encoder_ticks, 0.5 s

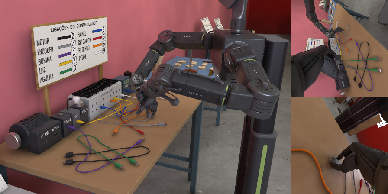R joints 90 30 -134 82 -34 60 33, 425 -136 13, 6 25 -97, -94 33 3, 4, tips 11 26 105, 15 47 106, 5 38 52, -9 36 47, -18 35 43. L joints -17 79 24 109 117 -65 -98, 452 370 241, 57 -5 -82, 9 100 0, 18, tips 12 -18 104, 13 -60 106, 6 -37 62, -8 -34 55, -18 -33 50. Torso joints 783. Base. Camera 386 1406 652, 4 -94 -33, -100 -5 2
3071,2392,528,2985,1661,2734,2428,4,11,26,105,15,47,106,5,38,52,-9,36,47,-18,35,43,1853,2944,2326,3283,3380,1311,930,18,12,-18,104,13,-60,106,6,-37,62,-8,-34,55,-18,-33,50,783,0,0,2048

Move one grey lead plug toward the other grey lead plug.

3071,2391,527,2985,1661,2733,2428,8,10,23,105,14,51,106,5,38,53,-9,35,47,-18,35,43,1853,2944,2325,3283,3380,1311,930,17,12,-18,104,13,-60,106,6,-37,62,-8,-34,55,-18,-33,50,783,0,0,2048
